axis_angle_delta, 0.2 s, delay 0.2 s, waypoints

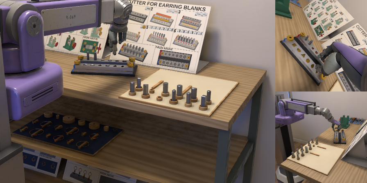R 679 34 106, 1 1 -100, 80 60 1, 22, tips 15 29 122, 24 66 123, 6 67 123, -8 31 78, -18 32 71. Base. Camera -864 -854 626, 83 42 -37, 45 -89 1

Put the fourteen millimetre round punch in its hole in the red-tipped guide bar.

position: -3.7 -13.0 -0.5; rotation: -0.21 0.11 0.97 2.3; gripper: 2.2; thumb: 0.0 0.0 0.0; index: 0.0 0.0 0.0; middle: 0.1 0.0 0.0; ring: 0.0 0.0 0.0; little: 0.0 0.1 -0.1
base: 0.0 0.0 0.0
